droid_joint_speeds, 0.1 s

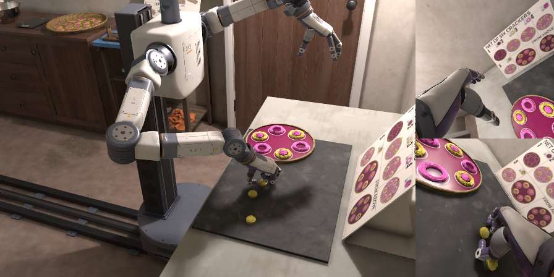R joints 34 72 -48 110 73 -47 -3, 501 -315 14, 0 0 -100, 82 57 0, 25, tips 16 19 106, 16 75 107, 6 44 74, -10 40 66, -21 39 59. L joints 113 14 -85 82 76 -90 68, 599 -16 356, 0 0 -100, -100 0 0, 96, tips 15 12 123, 21 -106 124, 4 -106 125, -13 -107 122, -28 -104 102. Torso joints 641. Base. Camera 781 -1352 894, -35 76 -54, 92 38 -6

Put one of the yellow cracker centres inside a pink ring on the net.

[0.01, -0.01, 0.00, -0.04, 0.10, 0.00, -0.16, 0.90, 0.000, 0.030, 0.000, 0.000, -0.025, 0.000, 0.000, 0.000, 0.000, 0.000, 0.000, 0.000, 0.000, 0.000, 0.000, 0.00, 0.00, 0.00, 0.00, 0.00, 0.00, 0.00, 0.00, 0.000, 0.000, 0.000, 0.000, 0.000, 0.000, 0.000, 0.000, 0.000, 0.000, 0.000, 0.000, 0.000, 0.000, 0.000, 0.000, 0.000, 0.000, 0.00]
